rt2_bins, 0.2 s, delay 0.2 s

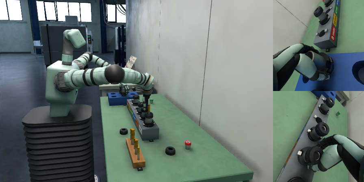R 529 -175 140, -9 -25 -96, 33 91 -27, 46, tips 13 9 105, 20 68 106, 5 68 105. L 464 361 106, 0 0 -100, -71 71 0, 55, tips 13 -7 105, 20 -74 105, 5 -75 105. Camera 239 -1313 576, 19 95 -26, 98 -20 1

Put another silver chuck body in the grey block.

0 128 128 128 128 128 44 163 130 143 120 127 120 126 127 120 125 130 115 155 128 128 128 129 128 128 128 128 128 128 128 128 128
